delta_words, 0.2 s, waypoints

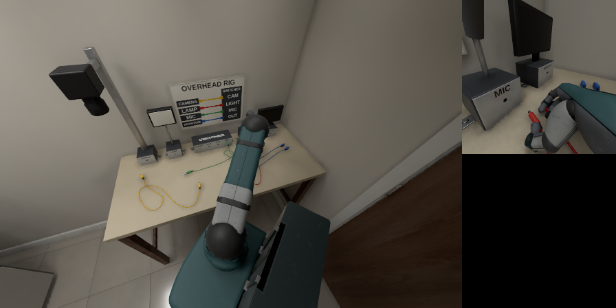R 165 765 802, -33 78 53, 84 -1 54, 13, tips 17 27 107, 18 66 108, 6 44 74. Base. Head -59 47. Camera 1629, 0 73 69, 100 0 0

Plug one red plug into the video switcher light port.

R left 4 down 6 near 1 tipnear 1 tipleft 1 close 4t500502500i500495500m500500500 B500500500
